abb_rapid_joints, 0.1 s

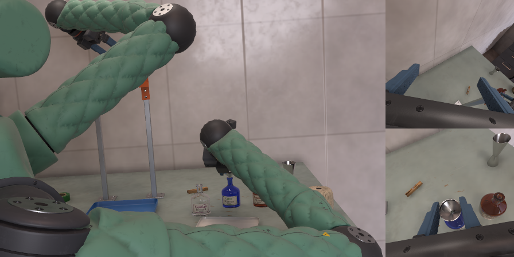R joints 73 5 -70 99 -138 72 43, 765 328 106, 53 54 -65, 70 -71 -1, 36. L joints 121 -8 74 109 110 102 -89, 585 714 481, 80 13 -58, 16 -99 1, 110. Torso joints 487. Camera -17 -803 465, 50 85 -16, 85 -52 -7
T_ROB_R: MoveAbsJ [72.9,5.5,-70.5,99.0,-138.2,71.7,43.0], vmax, fine, tool0;
T_ROB_R: g_MoveTo 36.2;
T_ROB_L: MoveAbsJ [121.0,-7.6,73.7,108.7,109.6,101.5,-88.6], vmax, fine, tool0;
T_ROB_L: g_MoveTo 110.0;
Set_torso [486.8];

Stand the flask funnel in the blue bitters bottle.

T_ROB_R: MoveAbsJ [72.9,5.4,-70.4,98.9,-137.9,71.8,43.0], vmax, fine, tool0;
T_ROB_R: g_MoveTo 30.3;
